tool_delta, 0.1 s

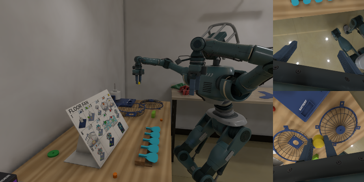R 17 273 1493, 1 100 0, 72 0 70, 28. L 275 176 759, 0 100 1, 50 0 86, 110. Base. Camera 507, 0 23 97, 100 0 0

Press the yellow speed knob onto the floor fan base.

R543515540500501501472 L500500500 B500500500
